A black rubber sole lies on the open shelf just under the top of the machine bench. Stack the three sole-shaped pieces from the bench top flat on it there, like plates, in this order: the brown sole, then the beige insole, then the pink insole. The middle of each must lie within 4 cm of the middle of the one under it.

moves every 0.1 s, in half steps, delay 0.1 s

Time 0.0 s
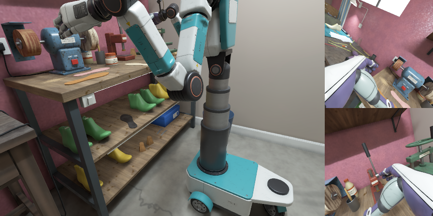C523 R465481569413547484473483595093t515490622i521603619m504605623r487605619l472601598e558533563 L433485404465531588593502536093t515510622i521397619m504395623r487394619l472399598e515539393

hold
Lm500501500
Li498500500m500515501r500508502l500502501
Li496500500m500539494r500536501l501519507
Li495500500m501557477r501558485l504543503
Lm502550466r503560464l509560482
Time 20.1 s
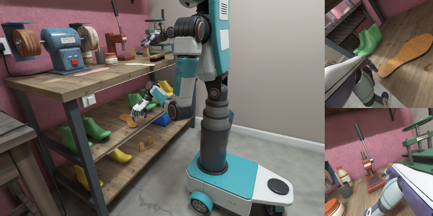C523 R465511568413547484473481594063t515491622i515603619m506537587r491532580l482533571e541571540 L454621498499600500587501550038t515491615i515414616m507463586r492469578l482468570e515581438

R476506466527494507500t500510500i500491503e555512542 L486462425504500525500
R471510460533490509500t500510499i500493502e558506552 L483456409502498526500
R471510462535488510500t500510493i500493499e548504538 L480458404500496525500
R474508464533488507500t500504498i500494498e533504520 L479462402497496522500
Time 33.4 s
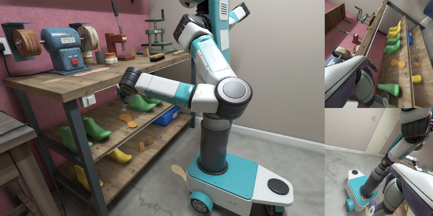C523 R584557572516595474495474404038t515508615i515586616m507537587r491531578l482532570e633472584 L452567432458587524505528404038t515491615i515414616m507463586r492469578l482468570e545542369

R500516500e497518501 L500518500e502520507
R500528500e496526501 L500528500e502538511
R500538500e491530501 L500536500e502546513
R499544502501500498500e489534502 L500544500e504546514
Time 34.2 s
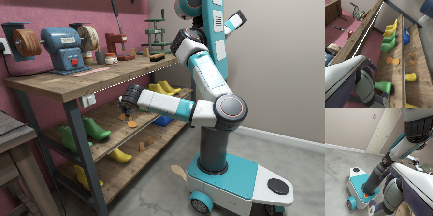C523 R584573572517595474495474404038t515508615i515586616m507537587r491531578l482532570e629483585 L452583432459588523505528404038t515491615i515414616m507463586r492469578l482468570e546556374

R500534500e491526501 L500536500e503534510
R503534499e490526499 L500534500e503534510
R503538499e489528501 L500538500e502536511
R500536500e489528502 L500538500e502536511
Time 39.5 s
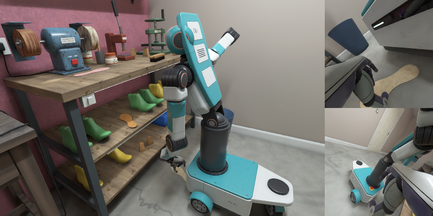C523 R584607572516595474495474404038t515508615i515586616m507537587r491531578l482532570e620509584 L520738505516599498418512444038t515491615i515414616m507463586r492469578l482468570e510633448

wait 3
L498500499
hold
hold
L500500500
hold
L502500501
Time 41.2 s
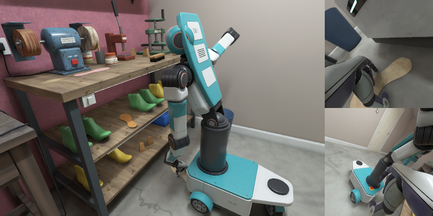C523 R584607572516595474495474404038t515508615i515586616m507537587r491531578l482532570e620509584 L523748503500600500417500444038t515491614i515414616m507463586r492469578l482468570e513632451

L501528496t500500501
L501532496t499498499i499500498
L500500500t499493494i499503494
Lt501490495i500505493
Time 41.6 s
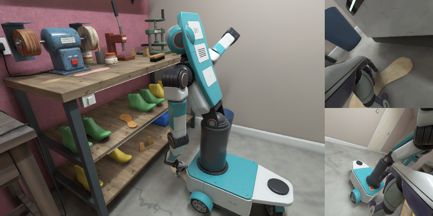C523 R584607572516595474495474404038t515508615i515586616m507537587r491531578l482532570e620509584 L524749502499600499417499445038t514492612i514414613m507463586r492469578l482468570e512632454

Li502506493
Lt501495497i501505495
Lt501495497i501505498
Lt501496498i500504500
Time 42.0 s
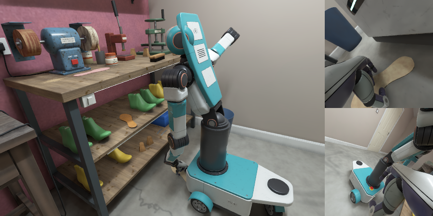C523 R584607572516595474495474404038t515508615i515586616m507537587r491531578l482532570e620509584 L523749504500600501417500444024t516482606i516422605m507463586r492469578l482468570e513632453

Lt501496498i501505500
Lt501496499i501505500
Lt501495499i501505500
Lt500495500i500505500
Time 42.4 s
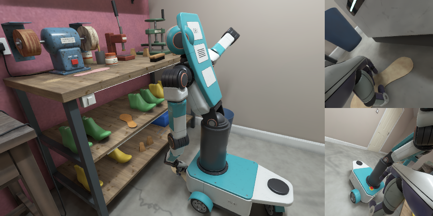C523 R584607572516595474495474404038t515508615i515586616m507537587r491531578l482532570e620509584 L523749503500600501417500444016t517477604i517428605m507463586r492469578l482468570e513632453

Lt500497500i500505500
Lt500498500i500505500
Lt501498500i501505500
Lt501498500i501505499
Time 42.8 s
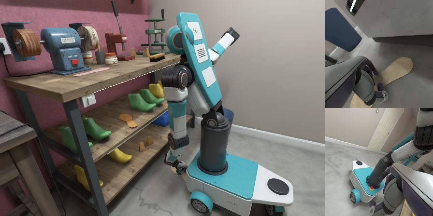C523 R584607572516595474495474404038t515508615i515586616m507537587r491531578l482532570e620509584 L523749503500600500417500444009t517473604i518433605m507463586r492469578l482468570e513632453

Lt500497500i501505499
Lt500497500i501505499
Lt500496500i501505499
Li501505499
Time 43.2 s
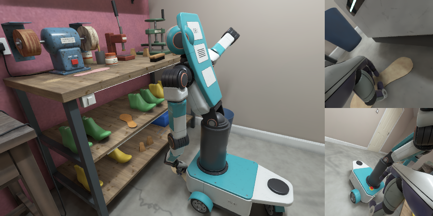C523 R584607572516595474495474404038t515508615i515586616m507537587r491531578l482532570e620509584 L523749503500600500417500444002t518469604i519440604m507463586r492469578l482468570e513632453

Lt500496500i500505499
Lt500496500i500505499
Lt500496500
L501496496t500501499i499493501
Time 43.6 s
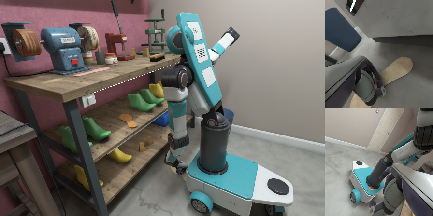C523 R584607572516595474495474404038t515508615i515586616m507537587r491531578l482532570e620509584 L523749503500600500417500444000t518465604i519446603m507463586r492469578l482468570e513632453

L501490490498500499500t500506500i498488502
L502488488t500510500i498486502
L502492494t499511500i498488501
Lt499510501i499489500
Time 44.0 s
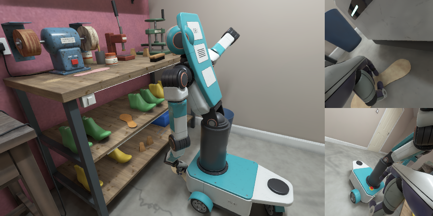C523 R584607572516595474495474404038t515508615i515586616m507537587r491531578l482532570e620509584 L524747502500600500417500444007t518471604i518434605m507463586r492469578l482468570e514632449

Lt499510502i499489500
L500504500t498511505i498489505
L500508500t498509505i498492506
L500512500
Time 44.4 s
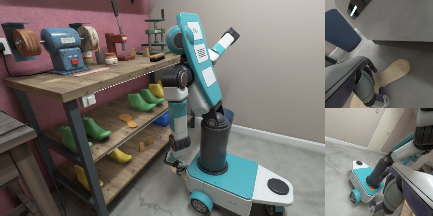C523 R584607572516595474495474404038t515508615i515586616m507537587r491531578l482532570e620509584 L524747501500600500417500444027t516484608i516420608m507463586r492469578l482468570e514632449

L500512500
L499508502
L499506502
L500506500
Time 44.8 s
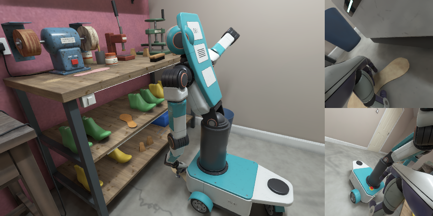C523 R584607572516595474495474404038t515508615i515586616m507537587r491531578l482532570e620509584 L524749501500600500417500444032t515488610i515417611m507463586r492469578l482468570e512632453

hold
Lt500500501
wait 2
L499502502
L497498503i499499501
L496498505t499500501
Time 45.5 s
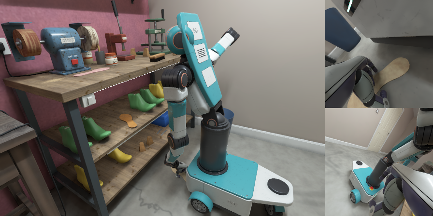C523 R584607572516595474495474404038t515508615i515586616m507537587r491531578l482532570e620509584 L524749501500600500417500445032t515488610i515417611m507463586r492469578l482468570e512632453

L497498503
L499502504
L500508500t500498498i500502498
L500510500t501494496i501505494e483496524
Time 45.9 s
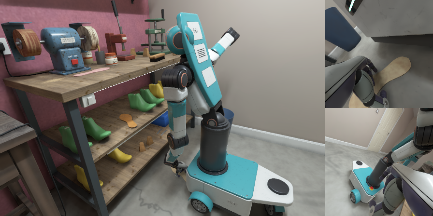C523 R584607572516595474495474404038t515508615i515586616m507537587r491531578l482532570e620509584 L523749502500600499417500444033t515488610i515417611m507463586r492469578l482468570e512632453

L500512500e482496528
L501510498t501494497i501506496e488498521
Lt501495498i501506499e494500511
Lt500499500i500501500
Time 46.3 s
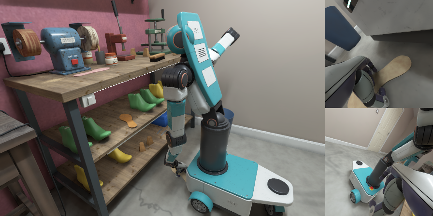C523 R584607572516595474495474404038t515508615i515586616m507537587r491531578l482532570e620509584 L522751502500600499417499444026t516483606i516421606m507463586r492469578l482468570e510632456

Lt500492499i501509498m500501498r500500498l501500499
Lt501484496i502517494m500502496r500501496l501501496
Lt502477493i504522491m500502496
Lm500502496r500501496l502501496
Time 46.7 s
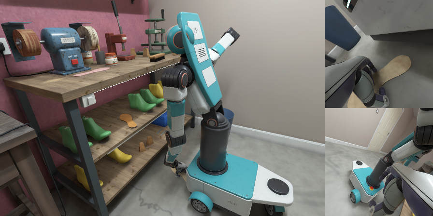C523 R584607572516595474495474404038t515508615i515586616m507537587r491531578l482532570e620509584 L522751502499600499417499444024t516482606i516421605m507465584r492469576l482468568e509632456

L504502499i504523490m500502496r500501496l502500496
Lm500501496r500501496l501500496
L504498499m500501496r500501496l501501496
L504496499m500501496r500501496l500501496
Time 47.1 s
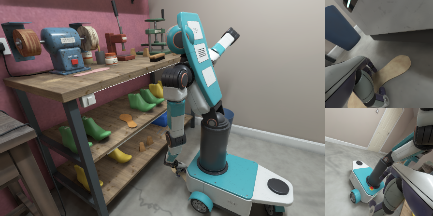C523 R584607572516595474495474404038t515508615i515586616m507537587r491531578l482532570e620509584 L522751503499600499417499444023t517482607i516421605m507467579r492471572l484469562e509632456

L505494498t502477491m500501496r500501496l500500496
L503490497m500501496r500501496
L500486500t501477490m500501496r500501496
L500482500
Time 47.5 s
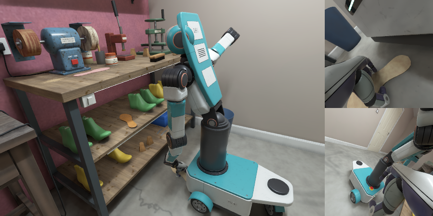C523 R584607572516595474495474404038t515508615i515586616m507537587r491531578l482532570e620509584 L523749502500600499417500444022t518481608i516421605m507468574r492472568l483469558e510632453

L500476500m500500497r500500497l500500499
L501468498
L500458500
L500456500
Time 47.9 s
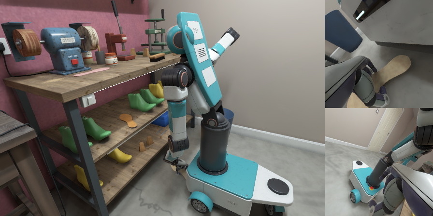C523 R584607572516595473495474404038t515508615i515586616m507537587r491531578l482532570e620509584 L523743502500600499417500444021t518481608i516421605m507468571r492472565l483469557e512632446

L500472500
Lt501486493i502513496m500499499r500499498
Lt502491497i501508501
Lt499513506i498495508m499496517r499497513l499498514
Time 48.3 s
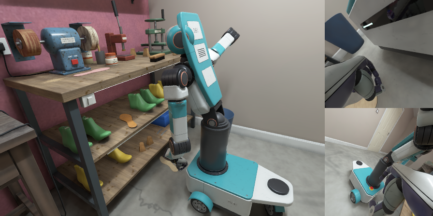C523 R584607572516595473495474404038t515508615i515586616m507537587r491531578l482532570e620509584 L523738502500600500417500444000t518458598i520446596m507468570r492472564l483469556e513631439

Lt499510505i499497506r499497514
Lt499505503i499500503
Lt500499501m500498504l500499504
Lt500496500i501504499
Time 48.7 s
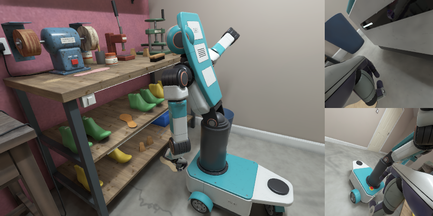C523 R584607572516595474495474404038t515508615i515586616m507537587r491531578l482532570e620509584 L523738502500600500417500444000t517465604i519444603m506464586r491469578l482467570e513631439

Lt500496500
R496506499502500501500t500503496i500498497 L497494497502500501500t500500501i499495501
R485528495511496499500t500504499i500497500 L483478488511498499500t500505500i498490502
R472554488519492500500t501512499i501488499m500499497r500499497l501499498 L467460474520494498500t500509501i498488502
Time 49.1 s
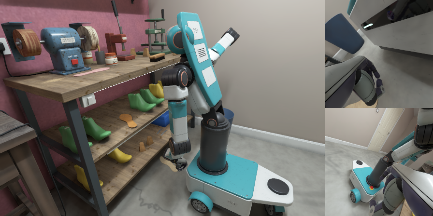C523 R583608572516596475495476403036t515510614i515585614m507537587r491531578l482532570e620510584 L522737502500600501417501444000t518463604i519444603m506464587r491469578l482467570e513631438

R461574484523494500500t500502498i500498498m499500500r500500499l500500501 L451442464524488498500t499510500i498489502
R453588482528498499500t500506498i500494498m500499498r500500498l500500499 L442428461524484498500t499510500i499489501
R452594479527504501500t500510497i501489497m500498496r500499496l501500497 L439424462521480501500t498510501i498489500
R453592477527510503500t500497500i500503500m500500501r500500501l500500501 L439422462518476504500t499510502i498489501
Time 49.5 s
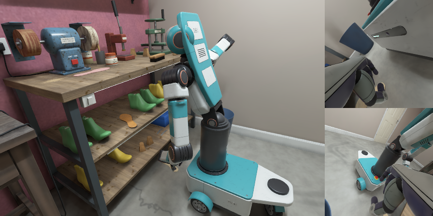C523 R574626569518598494498494400025t515517612i515578613m506536585r491531577l482532569e616519593 L511723495500598518423511437014t517475604i517429605m506464587r491469578l482467570e512627420

R453590475523514506500t500500499i500500499m500499500r500500499l501500500 L440422460515472505500t499512506i498489506
R452590475520518509500t500491500i499510500m500501503r500501502l500501503 L441422456514472507500t499511509i499490510
R450590472516520514500t500499499i500501499m500501500r500500499l501500501 L444422455514470509500e523450428
R450588472513520517500t500495499i500505499m500501502r500500501l500501502 L446424454511470510500i500497505e529448434
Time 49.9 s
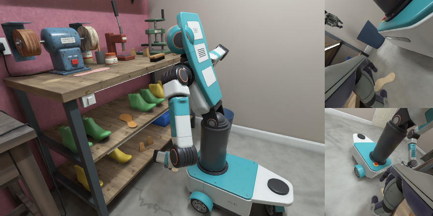C523 R563647564513599508486510401027t515516611i515580612m506535585r491531577l482532569e610537602 L498706486491596528436516425034t515489612i515415613m506464587r491469578l482467570e514618401

R451588470510522520500i500503499 L447424452511470512500t500502502
R449586470509524524500 L447424450511470512500t500501501
R452586468504524525500 L449422451509472510500
R452586468500524525500 L450422449507474509500
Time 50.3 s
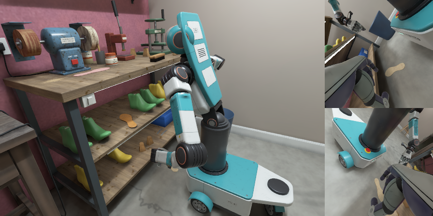C523 R553664559502599513470513405032t516513610i515583611m506536587r491531578l482533570e606557605 L488691477478593531451517415038t515491615i515413616m506464587r491469578l482467570e520606387

R452586468497526527500 L450422449507474509500
R452586467493526527500 L452422450507476509500e534440463
R453586465490526524500 L454420448506478508500
R452588467488526521500 L457420447504478508500
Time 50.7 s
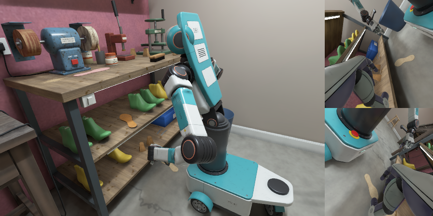C523 R542684551485598511451503413032t516512610i515583611m506536587r491531578l482533570e603576601 L477674466467589531467520408038t515491615i515413616m506464587r491469578l482467570e525592377

R452588468485526518500 L459418448502480505500
R452586468482524515500 L459418448503480503500
R448584467478522507500 L461416446503482503500
R446584467475520500500 L464416445501482503500
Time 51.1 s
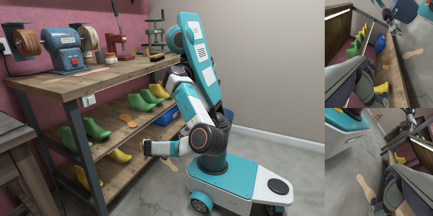C523 R529706542473596502434483427032t516512610i515583611m506536587r491531578l482533570e597597592 L466654453459587527482522404038t515491615i515413616m506464587r491469578l482467570e531579372

R444584466475518493500 L466416446502482501500
R443582463477514486500 L465416443503482497500
R442580461482512479500 L465416441506482496500e540472507
R441576463488510473500 L466422444508484496500e543496517
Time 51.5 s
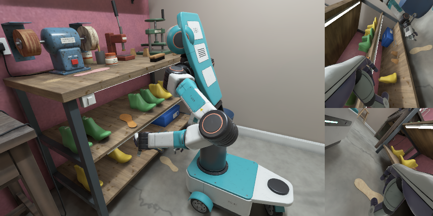C523 R518722534477597488426475438032t516512610i515583611m506536587r491531578l482533570e575612585 L460637443457587524493523403038t515491615i515413616m506464587r491469578l482467570e539567370

R452562468496506473500 L471434450508486496500e539518522
R464546477502502477500 L476452460506488496500e524520517
R481524487 L486474478503492497500
L496492494
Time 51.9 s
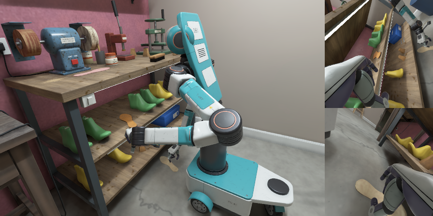C523 R508736527495599484419486443032t516512610i515583611m506536587r491531578l482533570e554620574 L454623432457587524504528404038t515491615i515413616m506464587r491469578l482467570e546568374

hold
hold
R491512495510502497500
R482526490518502496500
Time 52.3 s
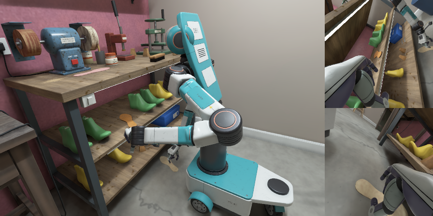C523 R507737527496599485419488443032t516512610i515583611m506536587r491531578l482533570e553620573 L453622432458588523505528404038t515491615i515413616m506464587r491469578l482467570e546568374

R485530488521502495500
R491532495519502494500
R499530497511502498500
R501528498
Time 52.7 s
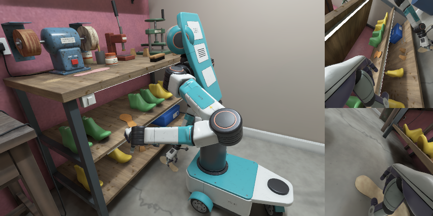C523 R504744525500600499417500444032t516512610i515583611m506536587r491531578l482533570e555625564 L453622432458588523505528404038t515491615i515413616m506464587r491469578l482467570e546568374

R500524500
R497518501
R499514502
R500510500
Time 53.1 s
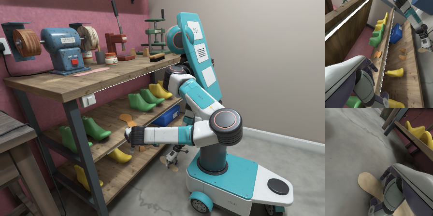C523 R505749525500600500417500444032t516512610i515583611m506536587r491531578l482533570e550627558 L453622432458588523505528404038t515491615i515413616m506464587r491469578l482467570e546568374

Rt499499501
Ri499501501
Rt499500502
Rt499500502i499501502
R502508501t500503498i500499498
R502512501t501507496i501496494
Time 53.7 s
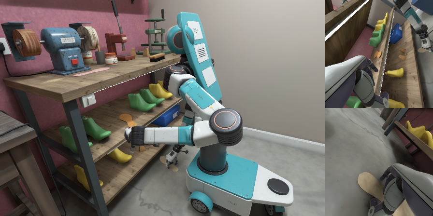C523 R504749525500600499417499444033t515511610i515582611m506536587r491531578l482533570e549627557 L453622431458588523505528404038t515491615i515413616m506464587r491469578l482467570e546568374

R502514501 L500500500
Rt501506498i501494497
R501506498500500500500t500505498i500495499
Rt500505498
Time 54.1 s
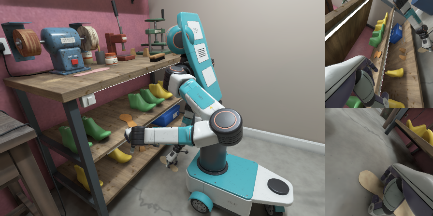C523 R505751526500600500417501444024t517518606i516579605m506536587r491531578l482533570e548627555 L453622431458588523505528404038t515491615i515413616m506464587r491469578l482467570e546568374

Ri501495500
Rt500501500i500500501
Rt500503500i500497500m500500499r500500498l501500500
Rt500506499i501495499m500498496r500499496l501499497
Ri501494499l501499496
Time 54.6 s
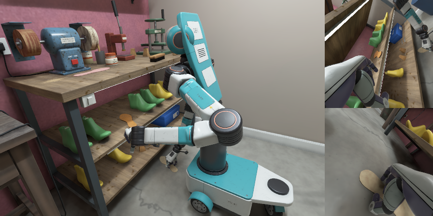C523 R504751525500600500417499444019t517522605i517576605m506536586r491531578l482532570e547627554 L453622431458588523505528404038t515491615i515413616m506464587r491469578l482467570e546568374

R503498499t500507498i501493498m500498496r500499496l502499496
R503496499t501508498i501493499m500498496r500499496l502500496
R503496499500502500500t501509497i501492498m500498496r500499496l501500496
R508496503500510500500i501491497m500499496r500499496l501499496
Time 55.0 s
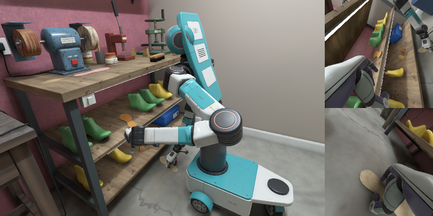C523 R504750525500600500417500444016t517523605i517575605m506533581r492530573l483531564e548627555 L453622432458588523505528404038t515491615i515413616m506464587r491469578l482467570e546568374

R514498507500520500500m500499496r500499496l501499496
R516498510500524500500m500499496r500499496l501500496
R514500509500526500500m500499496r500499496l500500497
R513500511500526500500m500499496r500499496l500500498
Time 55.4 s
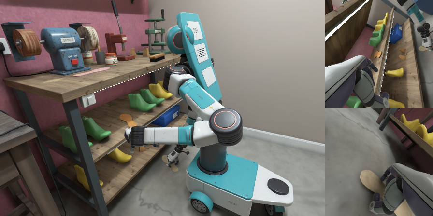C523 R507750527500600500410500457016t516523605i517575605m506532576r492528569l484531559e556628555 L453622432458588523505528404038t515491615i515413616m506464587r491469578l482467570e546568374

R514500509500524500500
R515500512502524501500m500500497r500500497
R515500512502526501500
R514498509499526502500
